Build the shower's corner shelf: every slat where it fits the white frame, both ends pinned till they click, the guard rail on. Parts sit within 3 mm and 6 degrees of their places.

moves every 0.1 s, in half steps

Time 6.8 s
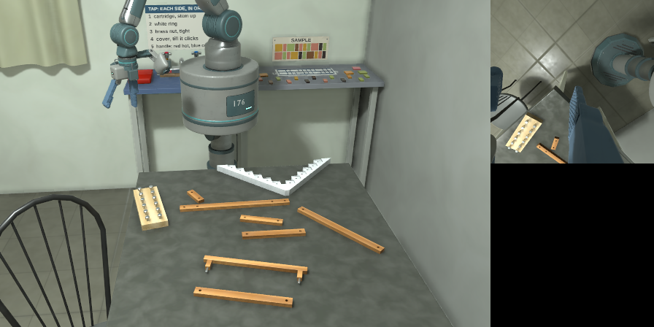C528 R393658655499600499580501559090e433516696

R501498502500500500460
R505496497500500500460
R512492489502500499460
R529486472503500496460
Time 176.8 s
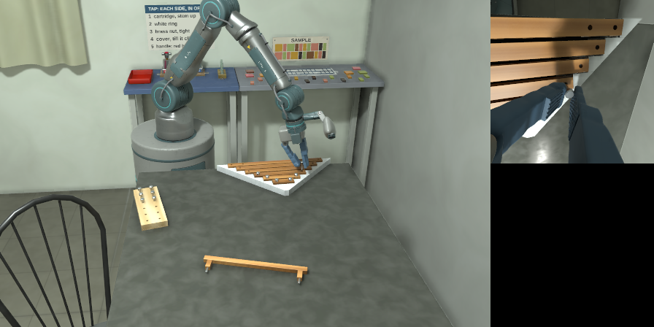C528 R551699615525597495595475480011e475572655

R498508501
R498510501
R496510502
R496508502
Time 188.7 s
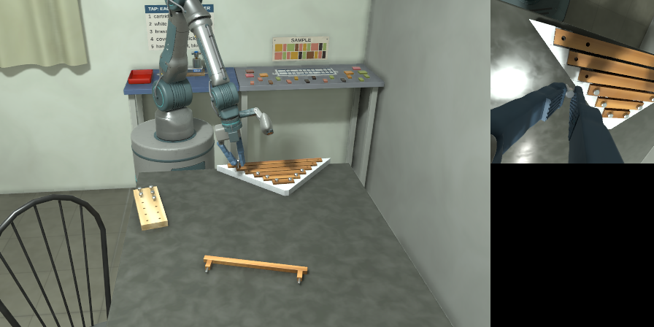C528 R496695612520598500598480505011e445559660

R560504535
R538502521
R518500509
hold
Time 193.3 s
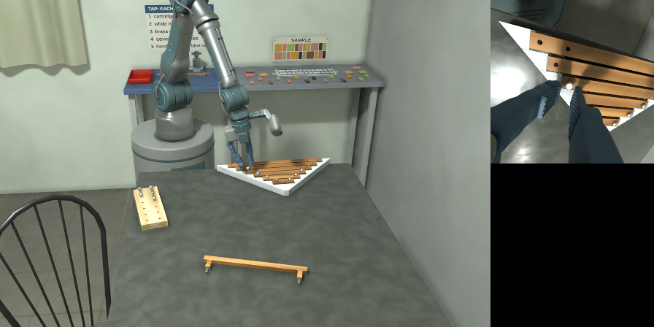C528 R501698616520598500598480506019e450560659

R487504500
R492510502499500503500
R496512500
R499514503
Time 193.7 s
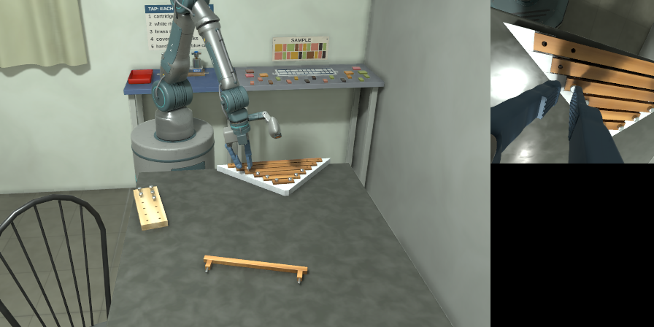C528 R500700616518598500598482505019e451561658

R502514504
R500514504
R500516504
R497516504
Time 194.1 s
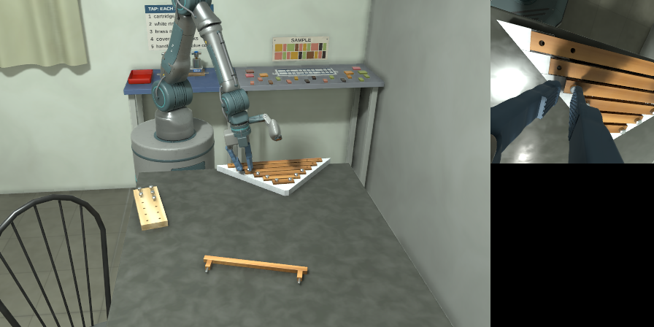C528 R501703616518598500598482505019e452562657

R497514504
R496510504
hold
R496510504501500502500
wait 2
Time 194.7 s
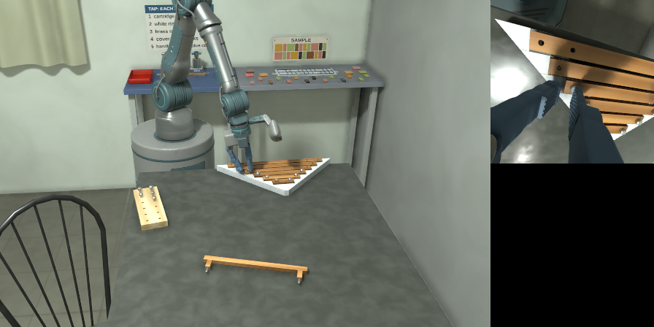C528 R501703616518598500598482505019e453562656

R496502504
R490492503
R477480494
R461470480
R438470462501500497500
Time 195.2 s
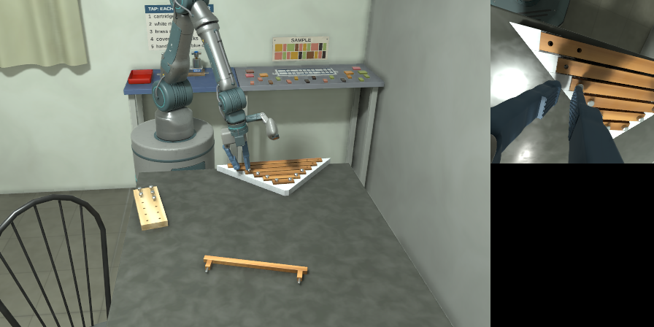C528 R497700614518598500598482505019e449561658

R418476449
R403482441501500497500
R399486437499500498500
R396488436499500498500
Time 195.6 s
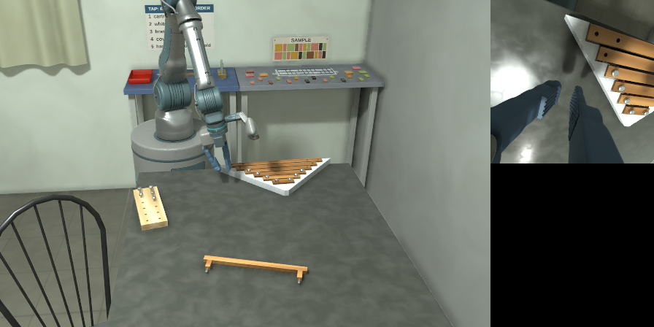C528 R479696603520598501598480505019e440559656

R396492436499500498500
R396496436
R398500435499500498500
R398502435
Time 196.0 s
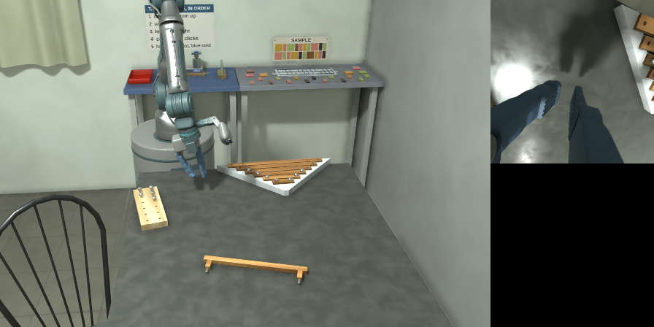C528 R459696590522597501597478505019e432561650

R398506435
R398508435500500500500
R399510437499500498500
R406508442
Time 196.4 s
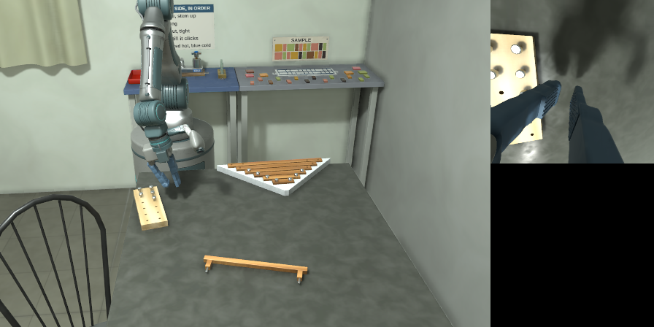C528 R438697577524597501597476505019e424565641

R419506451
R444504463500500500500
R464502478
R484500490
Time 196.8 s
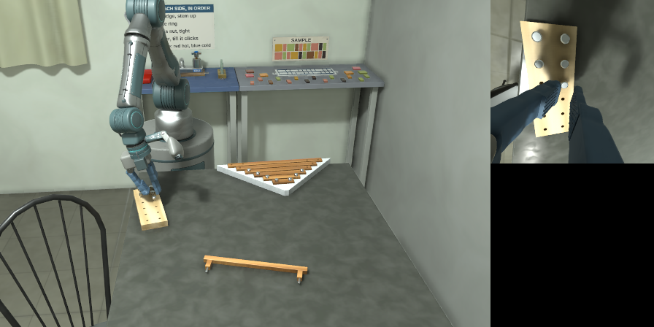C528 R425699569525597501597475505019e418568634

R495498498
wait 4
R502498504
hold
hold
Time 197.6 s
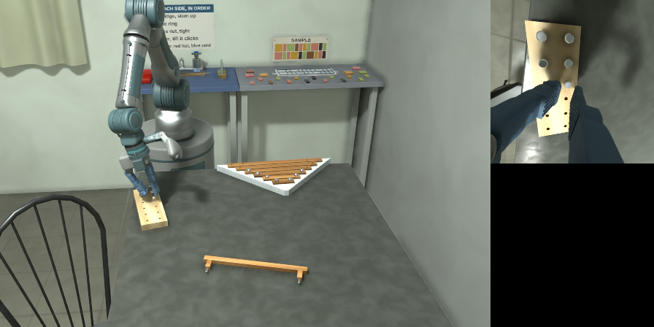C528 R425699569525597501597475505019e418569634

hold
R504506503
R504516503
R506528504
R505534502
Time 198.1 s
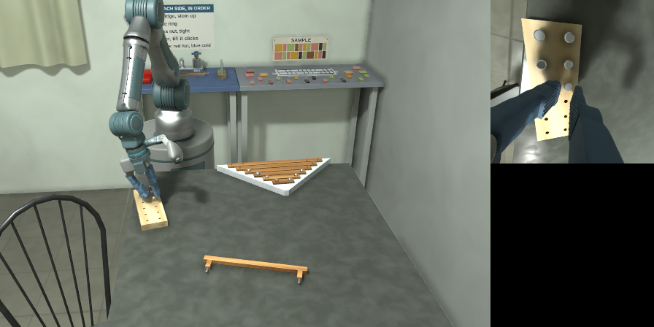C528 R425702569525597501597475505019e418570632

R504530503
R499518503
R499506503
hold
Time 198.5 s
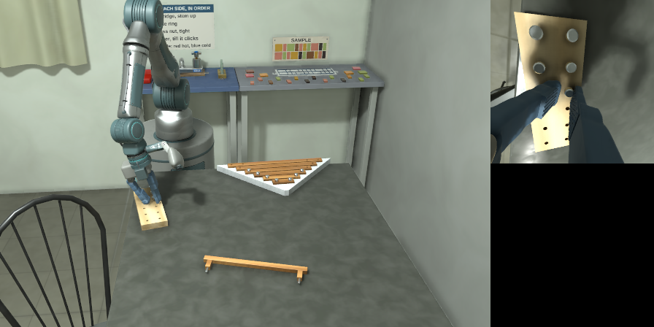C528 R425707569525597501597475505019e418572629

hold
R501498502500500500481
hold
hold
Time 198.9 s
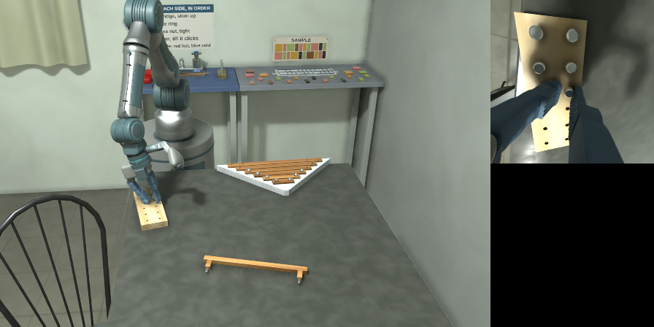C528 R425707569525597501597475505013e418572629

hold
hold
hold
hold
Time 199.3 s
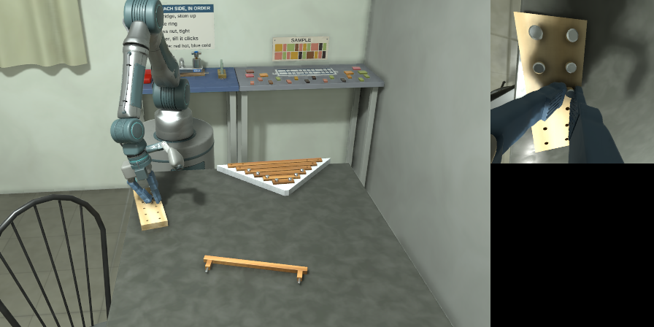C528 R426707569525597501597475505011e418572629

hold
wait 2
R501492502
R501484502
R502470504
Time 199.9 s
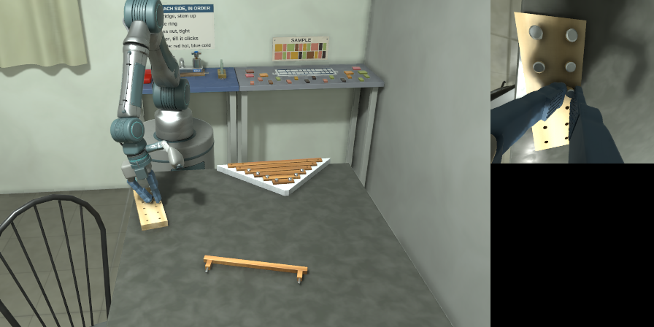C528 R426706569525597501597475505011e418571630

R503458505
R513452509498502501500
R530454514
R555464524500502500500
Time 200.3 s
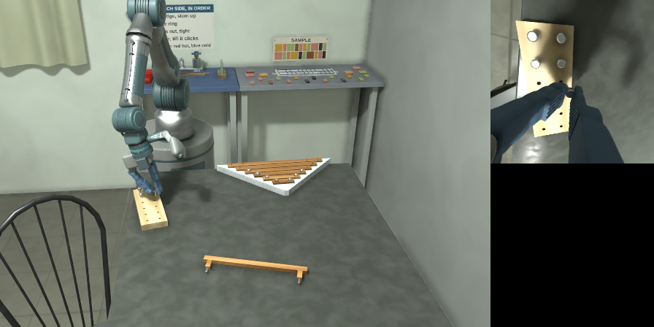C528 R428698570524597500597476505011e420567636

R574474532500504500500
R592484541500506500500
R603490544500506500500
R607492547500506500500
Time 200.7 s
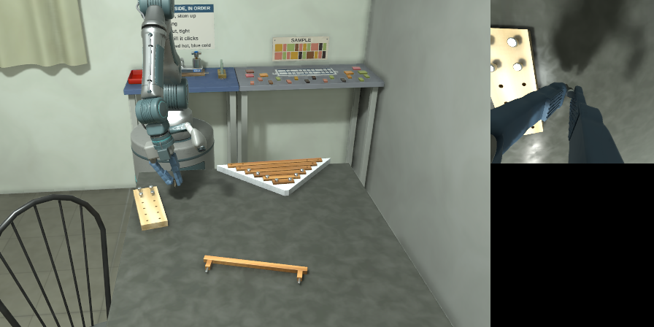C528 R443694576524597499597476502011e427563644

R608492546500506500500
R607492549500506500500
R607492549502506499500
R607492549501506497500
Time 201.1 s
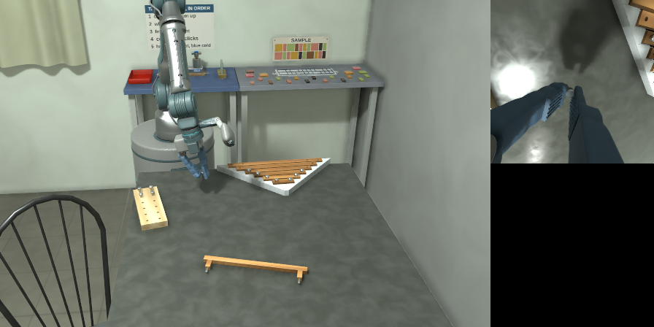C528 R467693586522597498597478497011e435561650

R608492546499506498500
R608494546499506498500
R608496546500506500500
R607498544502506499500
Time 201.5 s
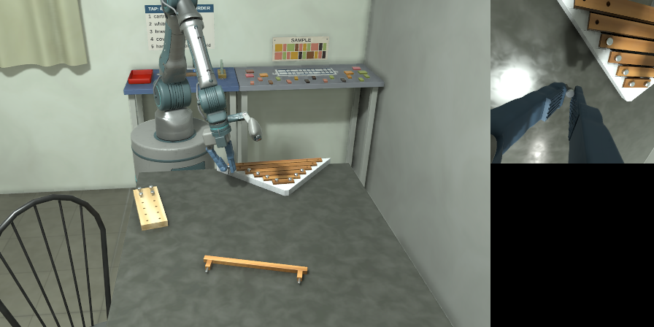C528 R489692595522597497597478493011e443561654

R607500544502506499500
R606502545501506497500
R607504547499506498500
R607504547500506500500
